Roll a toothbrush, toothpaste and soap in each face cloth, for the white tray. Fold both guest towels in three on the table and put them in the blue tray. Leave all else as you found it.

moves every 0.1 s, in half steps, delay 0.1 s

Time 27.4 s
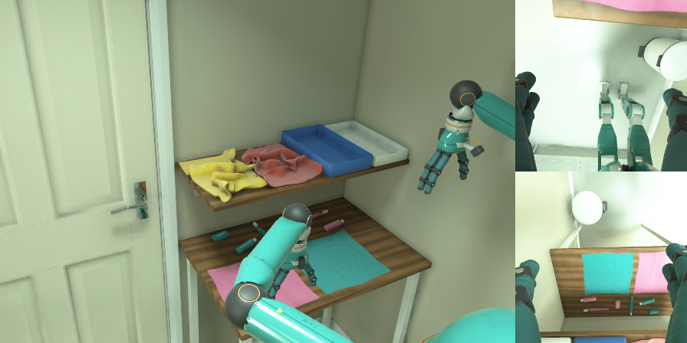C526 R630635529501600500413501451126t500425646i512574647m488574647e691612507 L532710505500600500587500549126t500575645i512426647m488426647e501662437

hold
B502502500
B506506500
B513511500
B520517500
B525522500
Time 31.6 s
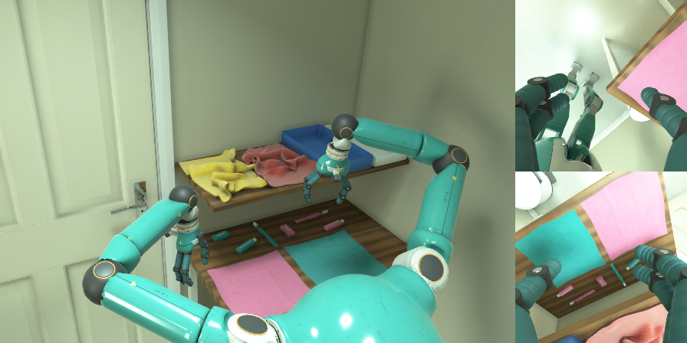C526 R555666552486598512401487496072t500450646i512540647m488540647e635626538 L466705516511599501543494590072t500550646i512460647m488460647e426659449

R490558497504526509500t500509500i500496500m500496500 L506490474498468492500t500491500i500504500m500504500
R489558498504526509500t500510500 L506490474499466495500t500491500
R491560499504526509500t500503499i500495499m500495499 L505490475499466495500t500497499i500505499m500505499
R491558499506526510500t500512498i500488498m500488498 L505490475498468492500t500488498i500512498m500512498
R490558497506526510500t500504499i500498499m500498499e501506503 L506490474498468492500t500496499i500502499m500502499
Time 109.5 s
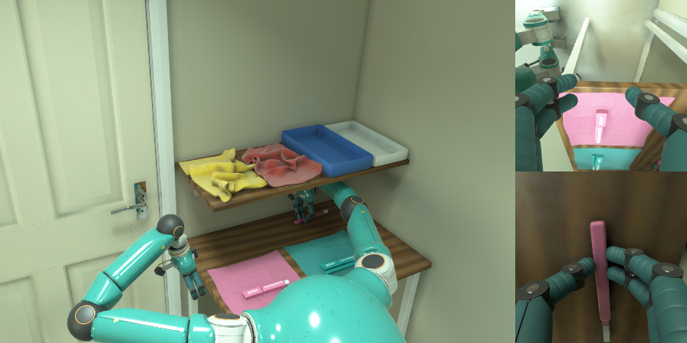C526 R559753664500600500447500585010t500486645i512513646m488513646e591702597 L463727526522597513454498589049t500534645i512468647m488468647e409699461

R502494501507500504500
R503490499511500509500
R504486498514500511500
R501484494517500510500e567494493
R495486481517500510500e573490487
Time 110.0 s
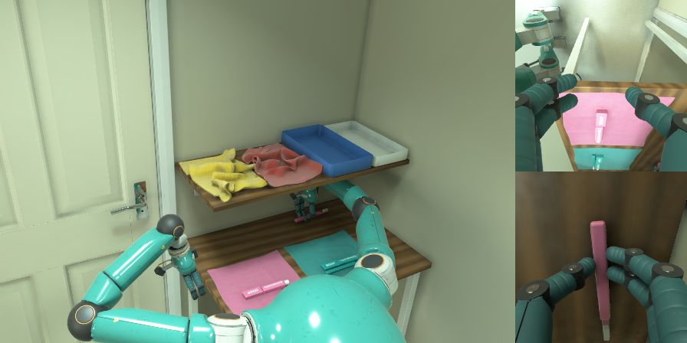C526 R559751664494599510448489584010t500486645i512513646m488513646e600702596 L463727526522597513454498589049t500534645i512468647m488468647e409699461

R491488464518502513500
R489488456520502514500
R487486455520500514500
R486490457518500513500
R483490455516502512500
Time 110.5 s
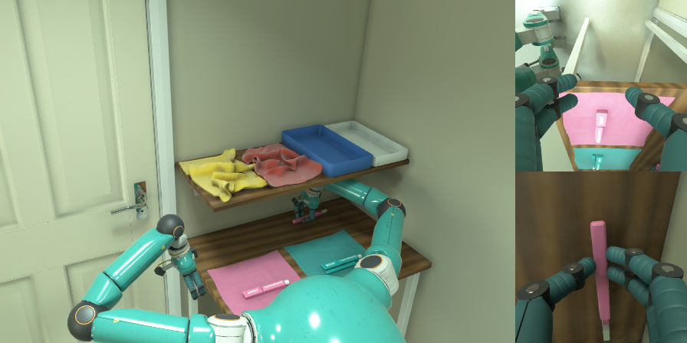C526 R557748656485595526450470581010t500486645i512513646m488513646e621700591 L463727526522597513454498589049t500534645i512468647m488468647e409699461

R474494442509502508500
R465496430
R461498425499500502500
R459498424498502503500
R459500424e492492502
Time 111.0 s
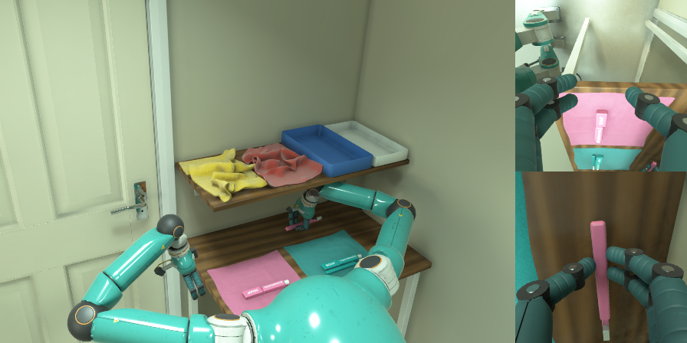C526 R548746638479592534454460579010t500486645i512513646m488513646e628698588 L463727526522597513454499589049t500534645i512468647m488468647e409699461

R457500423496502502500
R457498423
R459500424
R459500424499502502500
R459500424498502503500
